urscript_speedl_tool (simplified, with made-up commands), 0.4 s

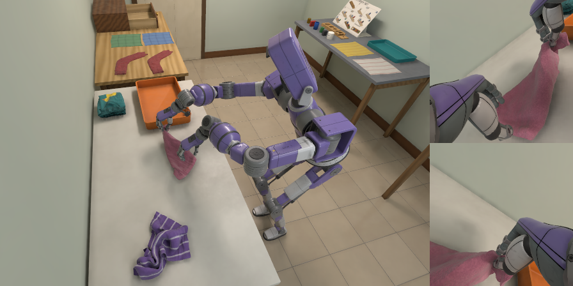R -229 942 1018, -14 99 -4, -96 -15 -23, 1, tips 16 34 124, 22 49 125, 4 49 126, -13 47 122. L -80 954 855, 0 100 0, 96 0 28, 46, tips 15 -17 124, 21 -77 125, 4 -77 125, -12 -78 122. Base. Camera 1034, 4 71 70, 100 -5 0

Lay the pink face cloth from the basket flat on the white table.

right: speedl(in_tool([0.000, 0.000, 0.000, 0.00, 0.00, 0.00]), a=5)
right: rq_move(255)
right: set_thumb([0.000, 0.000, 0.000])
right: set_index([0.000, 0.000, 0.000])
right: set_middle([0.000, 0.000, 0.000])
right: set_ring([0.000, 0.000, 0.000])
left: speedl(in_tool([0.026, 0.008, 0.039, 0.00, 0.00, 0.00]), a=5)
left: rq_move(137)
left: set_thumb([0.000, 0.000, 0.000])
left: set_index([0.000, 0.000, 0.000])
left: set_middle([0.000, 0.000, 0.000])
left: set_ring([0.000, 0.000, 0.000])
set_base([0.000, 0.000, 0.000])
